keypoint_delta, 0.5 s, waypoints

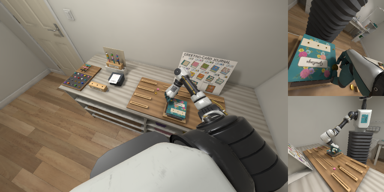R 208 649 409, 0 100 0, -71 -1 -70, 12, tips 17 27 106, 17 65 108, 6 43 74, -10 40 66, -21 39 59. Base. Head -25 55. Camera 733, 0 82 57, 100 0 0

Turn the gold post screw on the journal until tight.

R502502500500500480506500522t501507498i501492497m500500500r500500498l500500500 B500500500
